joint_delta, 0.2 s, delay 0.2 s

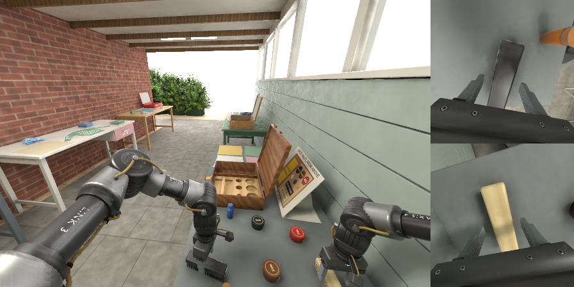R joints 97 28 -126 82 -58 10 -40, 583 -286 59, 0 1 -100, -11 99 1, 72. L joints 97 15 -125 91 -57 6 69, 539 158 57, -1 0 -100, -99 13 1, 72. Torso joints 752. Base. Head 14 21. Camera 140 22 687, 91 23 -36, 24 -97 0

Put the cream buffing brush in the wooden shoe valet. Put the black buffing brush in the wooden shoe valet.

R480497498488514489495500 L487494483490521492498500 T499
